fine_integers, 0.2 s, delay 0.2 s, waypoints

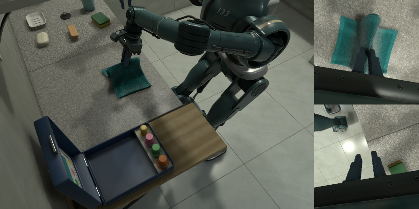R 370 -330 166, 1 18 -98, 100 0 1, 22. L 476 -47 99, 35 5 -94, 13 -99 -1, 9. Base. Camera 632 701 837, -22 -54 -81, -93 38 0
37032,-32955,16599,-21307,-21360,-2006,2243,47608,-4693,9921,-30541,-1994,-5498,928,0,0,0

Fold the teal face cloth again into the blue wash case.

36974,-32972,16630,-21247,-21554,-2063,2243,48362,-2841,16921,-30478,-2054,-5471,620,62,-45,2
